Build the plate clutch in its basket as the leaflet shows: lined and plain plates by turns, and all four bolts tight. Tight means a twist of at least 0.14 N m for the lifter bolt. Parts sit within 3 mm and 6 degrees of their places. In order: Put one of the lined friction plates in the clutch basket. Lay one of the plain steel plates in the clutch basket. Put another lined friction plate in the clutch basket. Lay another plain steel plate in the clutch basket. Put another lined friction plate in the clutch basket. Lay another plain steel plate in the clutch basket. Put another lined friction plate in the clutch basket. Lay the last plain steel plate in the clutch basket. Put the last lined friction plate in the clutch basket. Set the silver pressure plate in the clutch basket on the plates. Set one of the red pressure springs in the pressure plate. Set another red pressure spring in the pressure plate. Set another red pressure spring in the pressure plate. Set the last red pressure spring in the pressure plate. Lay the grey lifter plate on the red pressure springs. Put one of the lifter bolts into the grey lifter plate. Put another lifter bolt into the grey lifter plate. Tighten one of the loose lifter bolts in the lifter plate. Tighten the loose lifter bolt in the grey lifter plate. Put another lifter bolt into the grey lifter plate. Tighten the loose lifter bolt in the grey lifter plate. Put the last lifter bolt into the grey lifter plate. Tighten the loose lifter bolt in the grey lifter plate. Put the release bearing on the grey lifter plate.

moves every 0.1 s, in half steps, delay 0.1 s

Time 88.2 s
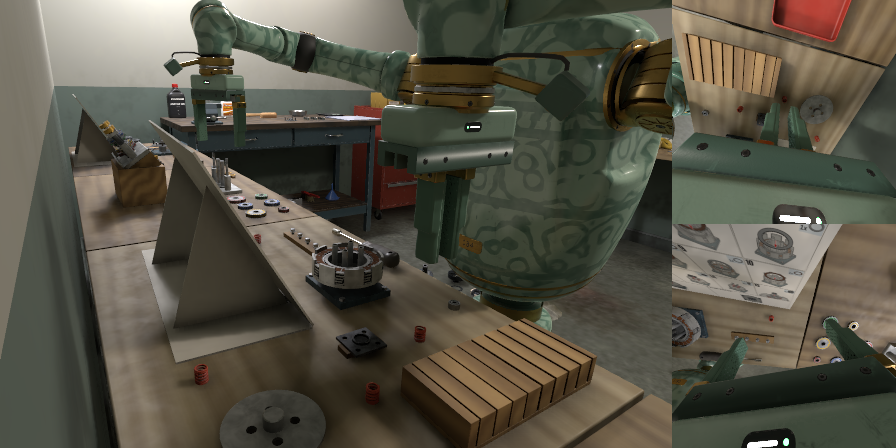C518 R442531472501600500421500561110e479483533 L524539341501600500415501447013e594477324

R500538500e492552503 L502540501e497558486
R502536501e491554505 L502536501e499558487
R503528503e491552505 L504528502e497556486
R504512502499500502500e494536504 L502512501499500502500e501536492
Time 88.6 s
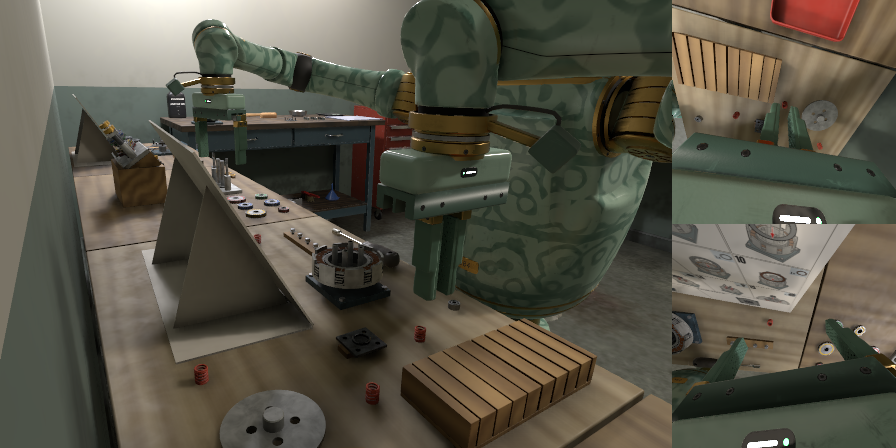C518 R442540472501600500420500561110e477494534 L524547341500600500415500447013e594490321

Le502514496
R504496502
L503500503
hold
